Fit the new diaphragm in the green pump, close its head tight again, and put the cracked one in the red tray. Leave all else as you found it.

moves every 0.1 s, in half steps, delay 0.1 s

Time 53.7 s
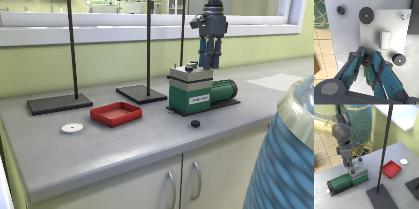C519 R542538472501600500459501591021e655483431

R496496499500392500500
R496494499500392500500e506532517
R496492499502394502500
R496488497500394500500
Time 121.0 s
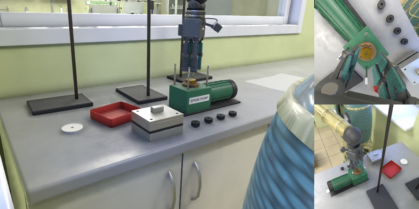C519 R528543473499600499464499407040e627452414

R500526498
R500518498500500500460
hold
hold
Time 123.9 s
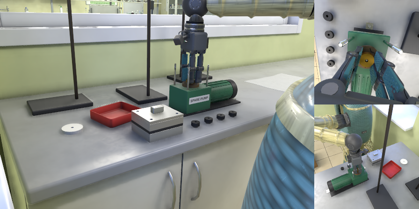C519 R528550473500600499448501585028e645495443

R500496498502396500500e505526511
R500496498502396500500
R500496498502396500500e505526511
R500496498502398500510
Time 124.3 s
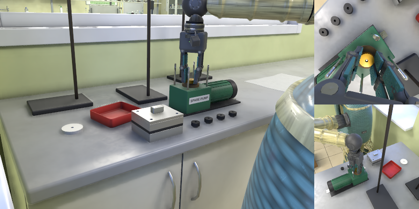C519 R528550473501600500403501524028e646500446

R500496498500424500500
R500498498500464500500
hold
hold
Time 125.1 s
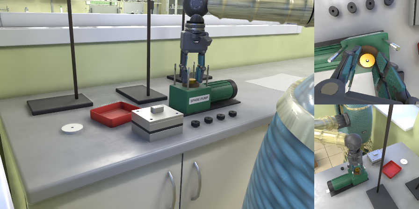C519 R528550473500600500400500495038e646502447

R498500498498602500500e497478492
R498498500500602500500
R500498500500604500500e499480490
R500498498500604500500
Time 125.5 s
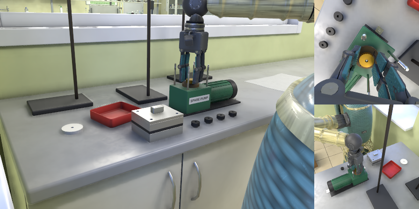C519 R528550473500600500425500566038e646497444

R498500498500604500500
R498498500500604502500e498476488
R498498500500602502500
R500500500498604500500e496476487
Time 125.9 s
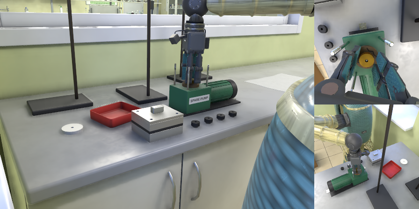C519 R528550473500600500493500600038e645492442

R500498498498606500500
R498500498500606500500e494470485
R498498498500606500500
R500500500498608500500e491466481
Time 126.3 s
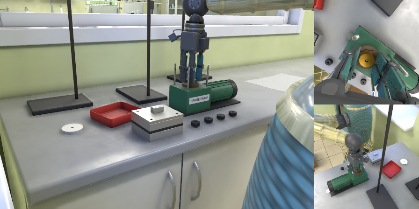C519 R528550473500600500566500575038e644486439

R498498500500608502500
R498498498500608500500e489464478
R498498498500608500500
R498500500500608500500e483460475
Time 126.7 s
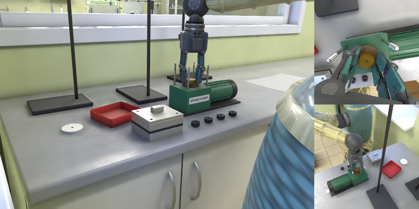C519 R528550473500600500600500504038e641478434

R500500498498610500500
R500500498498612502500e478454469
R498498500500614500500e474450466
R498498498500614500500
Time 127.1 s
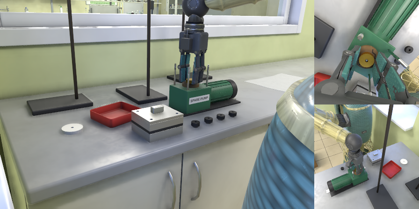C519 R528550473500600499570500429038e637468428

R500498500500602500462e469452463
R500498500500562500500
R500500500
R500500498500502500500
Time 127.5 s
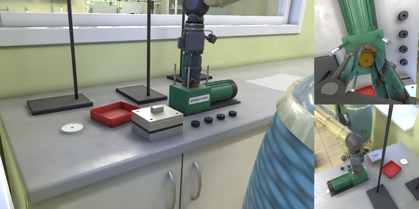C519 R528550473500600500509500400029e631459421

R498500498500488500500
R498500498500446500500e517528521
R498500498500406500500e531548537
R500500498500390500500e535556541
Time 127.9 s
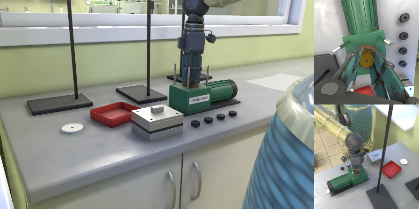C519 R528550473500600500524500403028e633461422

R500500498502386500500
R498500500500386500500e527552536
R498500500500388500500
R498500500500390502500e522548529
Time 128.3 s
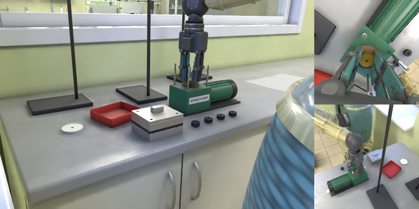C519 R528550473501600500588499452028e639472430

R498500500500390500500e520548529
R500500500500390500500
R498500500502390500500e515540522
R498498500502392500500
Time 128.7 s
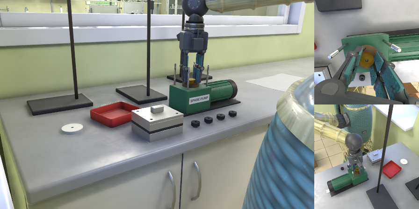C519 R528550473501600500595500532028e642481436

R498498500500390500500e511538520
R498498500500392500500
R498498500500392500500e508534517
R498498500502394500500
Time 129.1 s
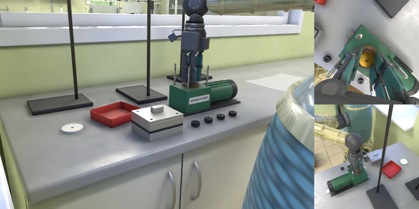C519 R528550473501600500543500590028e644488440

R498498500502396500500e506528515
R498498500502396500500
R500498500502396500500e506528513
R500498500502396500500
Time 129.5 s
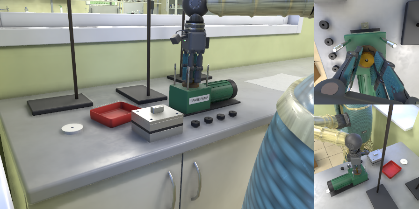C519 R528550473500600499466501594028e645494443

R500498498502396500500e505526511
R500498498502396500500
R500498498502396500500e503524508
R500498498502396500500
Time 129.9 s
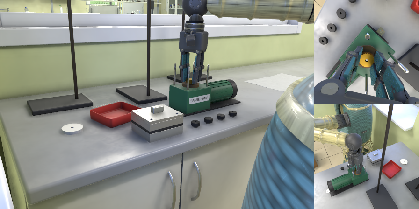C519 R528550473501600500409501543028e646499445

R500498498500398500500e503522508
R500498498500424500500
R500498498500466500500
R500498498500492500500
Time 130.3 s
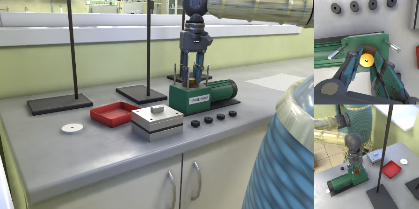C519 R528550473500600500403500474028e646504447

hold
R502498498500500500510
hold
hold
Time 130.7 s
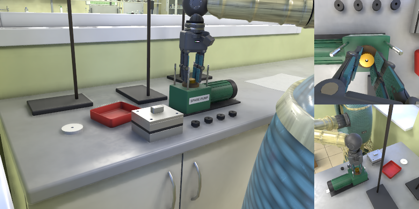C519 R528550473500600500405500470034e646504447

R498500500
hold
R498500498500528500500
R498500498500570500500e499488496
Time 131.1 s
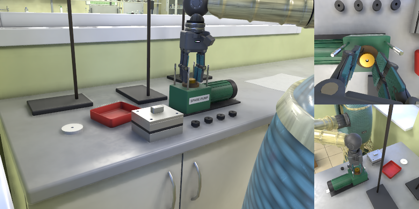C519 R528550473500600500405500470038e646504447

R498498498500594500500
R498498500500602502500
R498498500500604502500e499480492
R500498498498604500500
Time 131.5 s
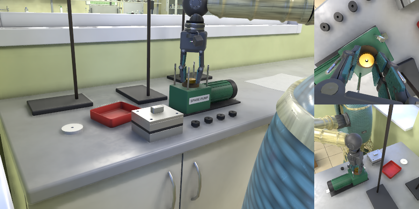C519 R528550473500600500405500532038e646500445

R500500500498604500500e497478490
R500500500500604500500
R498500498500604500500e497478490
R498498498500602502500
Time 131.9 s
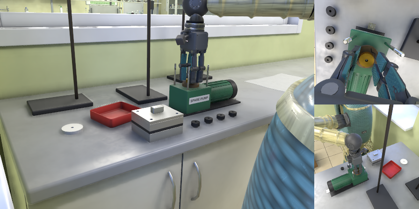C519 R528550473500600500455500590038e645495443

R498500500500604502500e498476488
R500498498498606500500
R498498498498606500500e494472485
R498498500500608500500
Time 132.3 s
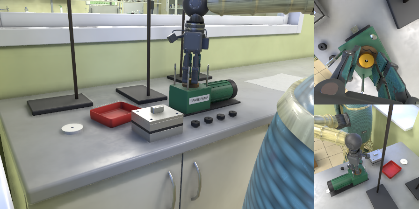C519 R528550473500600500531500595038e645490440

R500500500500608500500e492468483
R500498498500608500500
R498498498500608502500e491466481
R498498498500606500500
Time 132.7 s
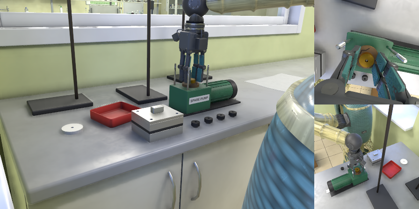C519 R528550473500600500591500542038e643482436

R498500500498608500500e485462478
R498498500498608500500
R498500498500610502500e483460473
R500498498500612500500
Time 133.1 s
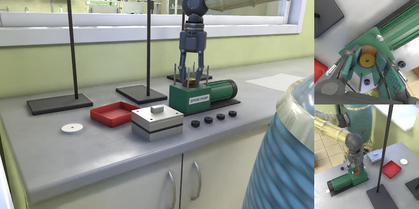C519 R528550473500600499593499464038e639474431

R500500498500612500500e474452466
R498498500500612500500e473452464
R500498500500602500462
R500498500500562500500e481472477
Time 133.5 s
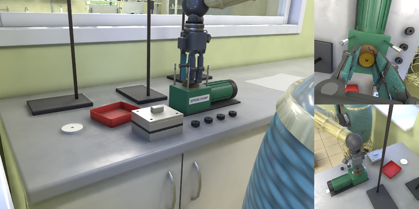C519 R528550473500600500535500406038e634464424

R498500498500520500500
hold
R498500498500488500500
R498500498500448500500e517526521
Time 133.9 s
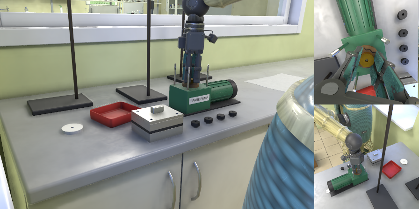C519 R528550473500600500508500400029e632460421

R498500498500406500500e529546536
R498500498500388500500
R498500498500384502500e531554539
R498500498500386502500e529556538
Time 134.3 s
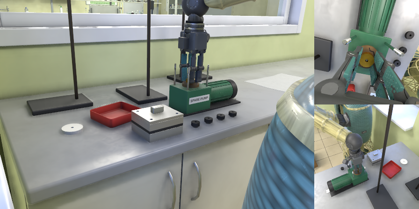C519 R528550473501600500560500420028e636467427

R498500500500388500500e524552534
R498498500500388500500
R498498500500390500500e517544527
R498498500500390500500
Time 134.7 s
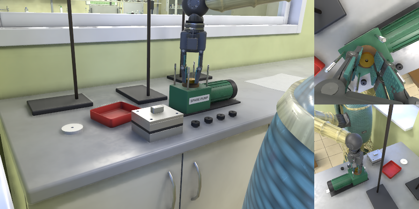C519 R528550473501600500600499491028e641477433

R498498500500390502500e515542524
R498498500502392502500
R498498500502390500500e511538520
R498498500502392500500
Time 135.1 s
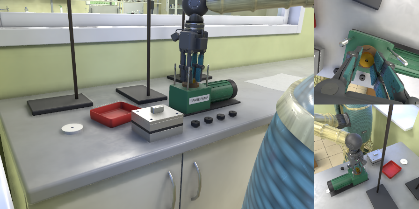C519 R528550473500600500575500567028e644485438

R498498500500394500500e508534517
R500498500500394500500
R500498500502394500500e506528513
R500498500502396500500
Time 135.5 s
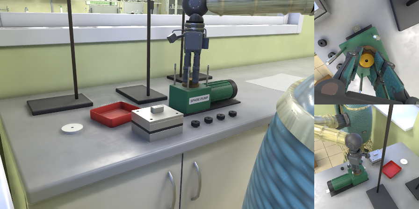C519 R528550473500600500504500600028e645492442

R500498500502396500500e504528513
R500498500502396500500
R500498500502396500500e502526512
R500498500502396500500
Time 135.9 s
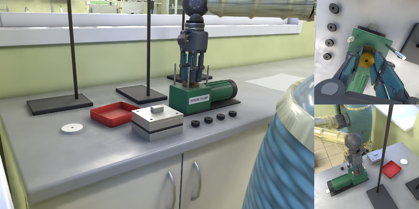C519 R528550473500600499433501574028e646497444

R500498500502396500500e503524510
R500498500502396500500
R500498500502396500510
R500498500502422500500e503518506
